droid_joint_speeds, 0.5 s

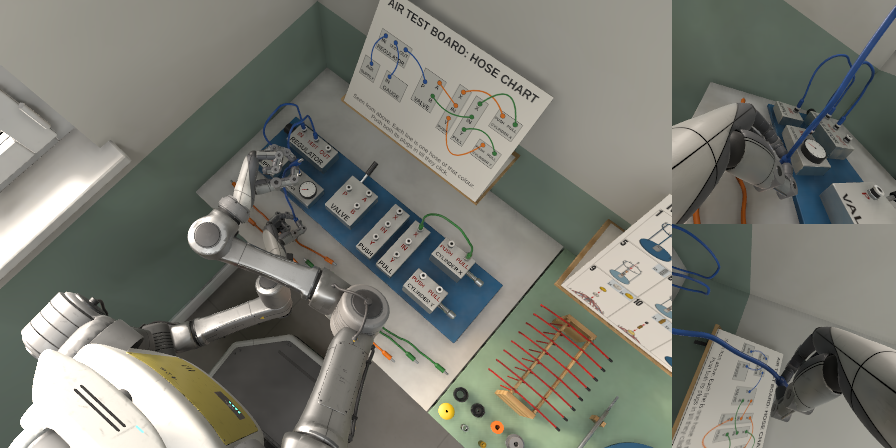R joints 63 -3 -73 98 -32 -105 8, 572 157 1147, 81 -55 -21, 59 77 26, 0, tips 18 41 122, 19 64 124, 7 48 67, -11 47 60. L joints -7 5 -34 96 -66 -69 156, 538 199 785, 87 -6 -49, -6 -100 1, 0, tips 18 -39 122, 19 -64 124, 7 -47 73, -11 -44 64. Torso joints 756. Base. Camera 329 -218 2036, 20 24 -95, 61 -79 -7

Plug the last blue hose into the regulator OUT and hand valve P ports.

[0.00, 0.00, 0.00, 0.00, 0.00, 0.00, 0.00, 1.00, 0.000, 0.000, 0.000, 0.000, 0.000, 0.000, 0.000, 0.000, 0.000, 0.000, 0.000, 0.000, 0.00, 0.00, 0.00, 0.00, 0.00, 0.00, 0.00, 1.00, 0.005, -0.045, -0.025, 0.010, 0.043, -0.030, 0.000, -0.004, -0.006, 0.000, -0.003, -0.004, 0.000, 0.000, 0.000, 0.000]
